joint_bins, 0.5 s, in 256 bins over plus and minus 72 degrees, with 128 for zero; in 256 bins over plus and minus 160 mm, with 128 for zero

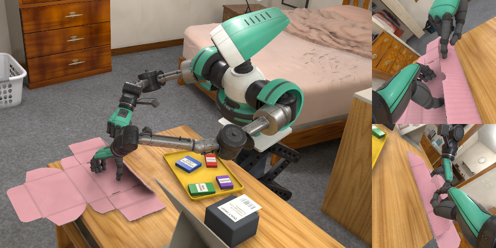R joints 71 46 -50 110 59 -58 4, 604 -85 859, 27 9 -96, 66 71 25, 0, tips 33 78 95, 24 108 122, 5 40 64, -10 37 58, -22 37 54. L joints 95 13 -64 45 93 -71 -48, 697 27 838, 1 -2 -100, -30 95 -3, 61, tips 15 -8 125, 21 -84 126, 4 -85 125, -12 -85 122, -28 -87 109. Torso joints 132. Base. Camera 1216 1119 1717, -53 -69 -49, -82 57 7

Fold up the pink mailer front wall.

128 128 128 127 128 128 127 0 128 128 128 132 129 127 128 128 128 128 128 128 128 128 128 126 127 128 125 128 129 126 123 128 127 128 128 128 128 128 128 128 128 128 128 128 128 128 128 128 128 128
